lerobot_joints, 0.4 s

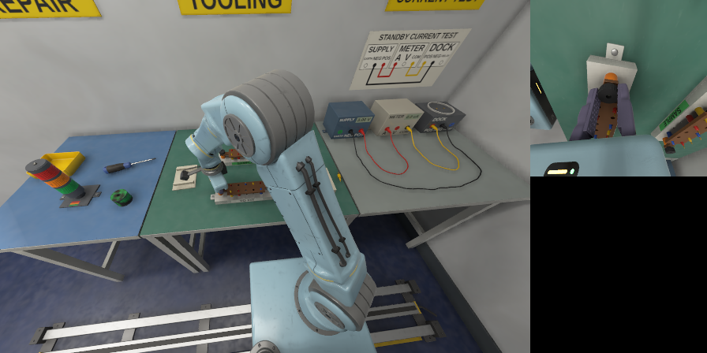R joints -44 28 -5 106 -10 53 89, 430 312 60, 0 0 -100, 92 40 0, 25. Torso joints 351. Base. Camera 17 177 584, 64 -6 -77, -10 -100 0
{"j1.pos": -43.9, "j2.pos": 28.3, "j3.pos": -5.0, "j4.pos": 106.3, "j5.pos": -10.3, "j6.pos": 53.1, "j7.pos": 89.1, "grip.pos": 34, "t1.pos": 351.3, "forward.pos": 0.0, "left.pos": 0.0, "turn_left.pos": 0.0}

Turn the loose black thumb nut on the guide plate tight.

{"j1.pos": -47.4, "j2.pos": 28.2, "j3.pos": -10.2, "j4.pos": 106.6, "j5.pos": -6.7, "j6.pos": 53.5, "j7.pos": 104.9, "grip.pos": 21, "t1.pos": 351.4, "forward.pos": 0.0, "left.pos": 0.2, "turn_left.pos": 0.0}
